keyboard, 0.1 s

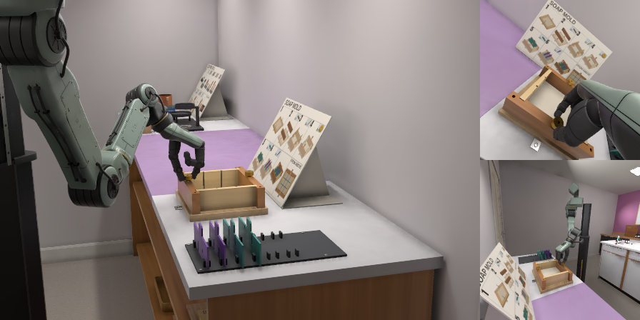R -157 457 1706, 0 100 0, 97 0 25, 8, tips 12 36 149, 27 73 150, 9 54 84, -14 50 75. Base. Camera 559, 0 24 97, 100 1 0

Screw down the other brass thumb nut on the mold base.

> x8 thumb 1 0 0
